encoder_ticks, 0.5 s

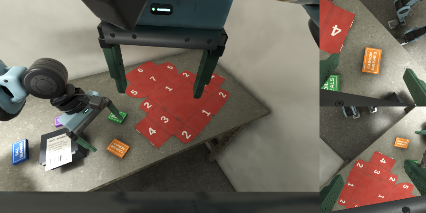R joints 125 9 -61 106 -67 113 -71, 326 2 395, -2 3 -100, 7 100 3, 103. L joints 106 56 -89 124 99 -72 122, 384 167 147, -11 -35 -93, -84 53 -10, 109. Torso joints 441. Base. Head 0 52. Camera 169 1 546, 62 0 -79, 0 -100 0
3475,2150,1349,3250,1284,3332,1240,103,3253,2685,1036,3453,3172,1229,3437,109,441,0,0,2048,2049,2639

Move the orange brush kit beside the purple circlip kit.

3514,2285,1120,3253,1201,3157,1022,83,3257,2649,1010,3466,3106,1216,3509,99,441,0,0,2048,2050,2638
